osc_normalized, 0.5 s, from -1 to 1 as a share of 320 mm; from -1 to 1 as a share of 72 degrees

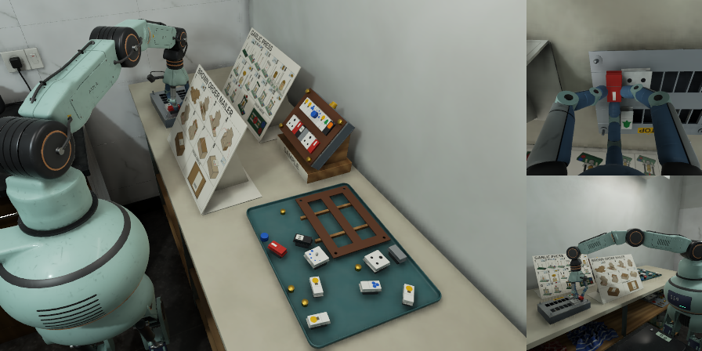R 581 -347 68, -4 9 -99, 92 -39 -8, 19, tips 0 -19 146, 16 9 146, -13 8 145. Base. Camera -752 -238 792, 73 -25 -64, -32 -95 0

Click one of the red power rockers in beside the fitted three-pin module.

[0.000, 0.000, 0.000, 0.000, 0.000, 0.000, 0.95, 0.000, -0.010, 0.003, 0.007, 0.010, 0.006, 0.002, 0.003, -0.001, 0.000, 0.000, 0.000]
